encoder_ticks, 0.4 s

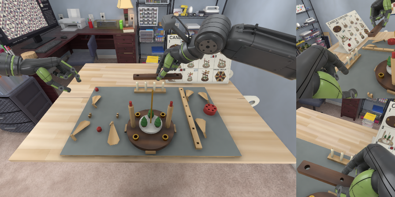R joints 107 39 -87 104 80 -62 80, 523 -38 249, -1 47 -89, 100 2 1, 11, tips 15 28 124, 15 63 125, 7 44 63, -10 43 56, -22 42 51. L joints 68 73 -48 95 129 -63 -19, 474 269 239, -2 -55 -83, -71 59 -38, 19, tips 15 -23 124, 15 -70 126, 6 -44 74, -10 -40 66, -21 -39 59. Torso joints 424. Base. Head 0 42. Camera 107 1 500, 74 0 -67, 0 -100 0
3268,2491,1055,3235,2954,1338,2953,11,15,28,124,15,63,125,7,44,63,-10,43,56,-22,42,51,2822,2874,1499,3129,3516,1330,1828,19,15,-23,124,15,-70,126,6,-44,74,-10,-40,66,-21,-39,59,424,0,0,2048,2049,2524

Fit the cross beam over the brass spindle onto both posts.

3322,2489,1068,3360,2950,1277,3101,0,17,46,119,18,47,119,7,45,63,-10,43,56,-22,42,51,2823,2873,1498,3128,3514,1330,1829,18,16,-23,124,15,-71,126,6,-44,75,-10,-40,66,-22,-39,59,424,0,0,2048,2049,2524
